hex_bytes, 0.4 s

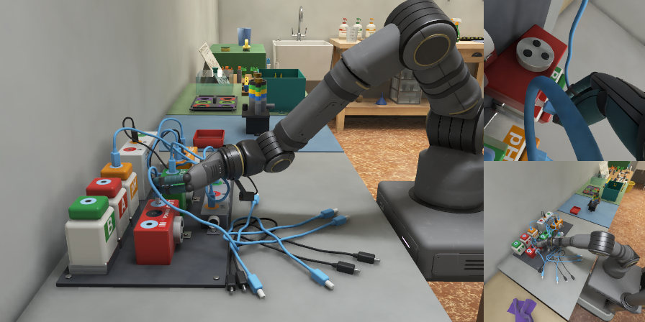R -144 304 741, -95 23 22, -26 -14 -96, 7, tips 9 28 104, 18 48 105, 3 46 106. Base. Camera 415, 0 33 94, 100 0 0

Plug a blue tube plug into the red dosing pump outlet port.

79981C7DA800800800FFF7FB7D281A80280E807800800800800800800
